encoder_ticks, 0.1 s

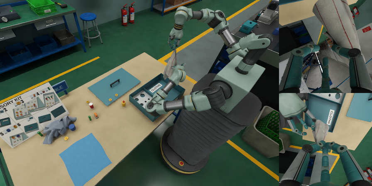R joints 119 12 -96 78 -102 118 -139, 501 -25 459, 0 0 -100, 97 -26 0, 0, tips 0 -8 148, 2 4 145, -7 3 148. L joints 46 31 -55 142 -163 77 97, 405 -45 308, 43 -80 -42, 88 47 0, 39, tips 0 28 147, 23 -13 146, -24 -14 146. Torso joints 455. Base. Camera -1 855 1062, 43 -47 -77, -69 -72 5
3404,2189,952,2940,889,3388,470,0,0,-8,148,2,4,145,-7,3,148,2570,2400,1422,3665,197,2924,3155,39,0,28,147,23,-13,146,-24,-14,146,455,0,0,2048

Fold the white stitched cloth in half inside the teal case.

3405,2189,952,2939,889,3389,469,46,0,24,124,-29,-17,114,31,-18,112,2580,2406,1426,3652,217,2910,3152,40,0,28,147,24,-14,146,-25,-14,146,455,0,0,2048
